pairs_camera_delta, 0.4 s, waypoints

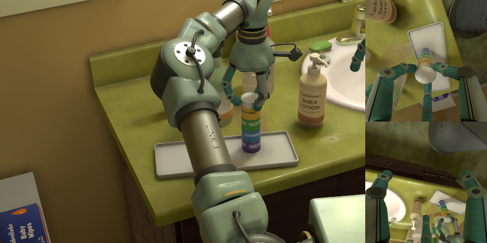R 384 -75 1137, 6 83 56, -100 8 -1, 142, tips 0 -82 147, 71 41 147, -71 41 147. L 152 -48 1335, 6 83 56, 35 51 -79, 41, tips 0 26 145, 22 -18 143, -28 -12 145. Base. Camera 853, -6 -83 -56

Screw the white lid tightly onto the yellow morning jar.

R: position x=+0 y=+0 z=+0 rotation rx=+0.1 ry=+0.0 rz=+0.0 | L: position x=-1 y=-7 z=-6 rotation rx=-0.4 ry=+0.4 rz=+0.0 grip=+22 thumb thumb_x=+0 thumb_y=+13 thumb_z=+2 index index_x=+11 index_y=-2 index_z=+3 middle middle_x=-6 middle_y=-7 middle_z=+2 | base forward=+0 left=+0 turn_left=+0.0
